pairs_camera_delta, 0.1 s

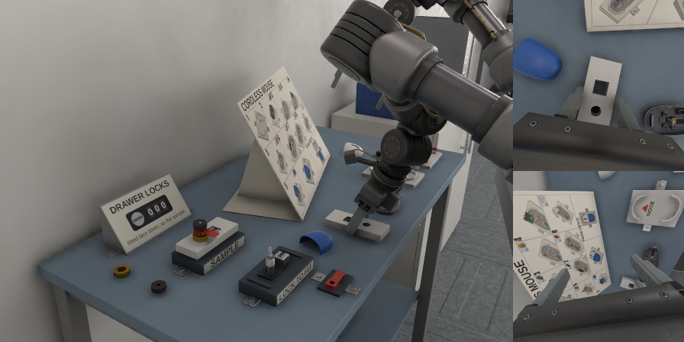R 247 -190 1185, -36 80 48, 89 44 -7, 110. L 221 111 1056, -33 75 57, 57 -33 76, 53. Camera 538, 0 -92 -40

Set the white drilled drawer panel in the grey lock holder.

R: position x=+0 y=+0 z=+0 | L: position x=-1 y=-20 z=-11 rotation rx=+0.0 ry=+0.5 rz=+0.2 grip=-10
